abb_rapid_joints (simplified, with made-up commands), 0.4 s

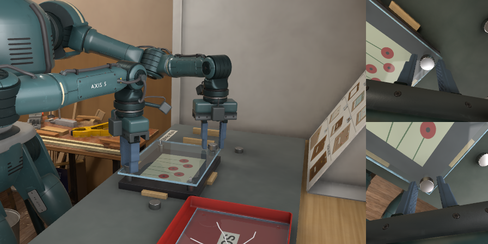R joints 75 30 -84 102 78 -92 22, 432 -91 71, -1 0 -100, 76 -66 -1, 36. L joints 70 15 -64 61 63 -98 -23, 580 118 71, 0 0 -100, 89 46 0, 36. Torso joints 419. Base. Camera 810 -882 431, -29 91 -28, 95 31 2
T_ROB_R: MoveAbsJ [75.5,30.4,-83.9,102.5,78.1,-91.6,22.2], v10, fine, tool0;
T_ROB_R: g_MoveTo 35.9;
T_ROB_L: MoveAbsJ [70.2,15.2,-64.1,60.7,63.2,-97.7,-23.4], v10, fine, tool0;
T_ROB_L: g_MoveTo 35.8;
Set_torso [418.6];
Set_base [0.0,0.0,0.0];

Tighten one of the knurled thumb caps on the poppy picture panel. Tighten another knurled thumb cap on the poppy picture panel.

T_ROB_R: MoveAbsJ [78.3,30.9,-87.4,102.6,80.1,-88.7,-32.1], v40, fine, tool0;
T_ROB_L: MoveAbsJ [67.3,13.6,-57.8,60.5,57.4,-100.6,29.4], v80, fine, tool0;
Set_base [-0.2,-0.1,0.0];
